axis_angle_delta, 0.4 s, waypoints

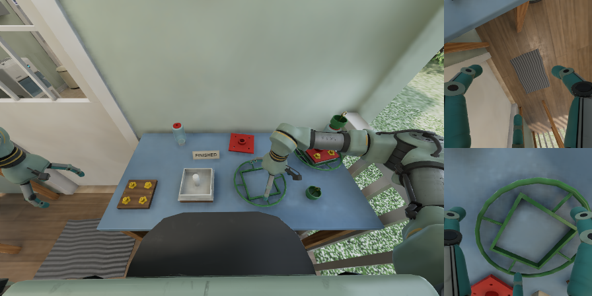R 427 -198 34, 0 0 -100, -19 98 0, 142, tips 0 -95 139, 83 48 138, -83 48 138. L 367 593 99, 0 0 -100, -99 -13 0, 129, tips 0 70 146, 64 -37 147, -64 -37 147. Base. Camera 103 1 598, 66 -1 -75, -1 -100 0

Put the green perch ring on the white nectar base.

right position: 0.0 0.0 -2.3; rotation: -0.83 -0.53 0.17 0.2; thumb: 0.0 0.0 0.0; index: 0.0 0.0 0.0; middle: 0.0 0.0 0.0
left position: 0.0 0.0 0.0; gripper: 12.3; thumb: 0.0 0.1 0.0; index: -0.4 0.2 0.0; middle: 0.4 0.2 0.0
base: 0.0 0.0 0.0
